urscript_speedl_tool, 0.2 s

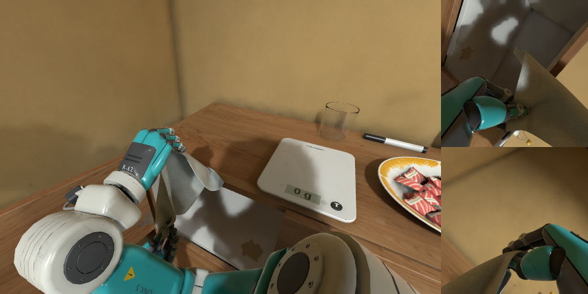R -79 159 244, 30 47 83, 17 -88 44, 0, tips 9 31 80, 13 35 82, 2 35 82, -8 30 80, -18 32 72. L -92 304 206, 47 -64 60, -39 -77 -51, 0, tips 11 -29 83, 14 -35 83, 3 -29 83, -8 -28 80, -18 -30 72. Head -60 33. Camera 1080, 0 55 84, 100 0 0

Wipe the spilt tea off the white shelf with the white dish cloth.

speedl(in_tool([0.000, 0.000, 0.000, 0.00, 0.00, 0.00]), a=5) # right
rq_move(255) # right
set_thumb([0.000, 0.000, 0.000]) # right
set_index([0.000, 0.000, 0.000]) # right
set_middle([0.000, 0.000, 0.000]) # right
set_ring([0.000, 0.000, 0.000]) # right
set_little([0.000, 0.000, 0.000]) # right
speedl(in_tool([0.000, 0.000, 0.000, 0.00, 0.00, 0.00]), a=5) # left
rq_move(255) # left
set_thumb([0.000, 0.000, 0.000]) # left
set_index([0.000, 0.000, 0.000]) # left
set_middle([0.000, 0.000, 0.000]) # left
set_ring([0.000, 0.000, 0.000]) # left
set_little([0.000, 0.000, 0.000]) # left
set_head([0.00, 0.00])
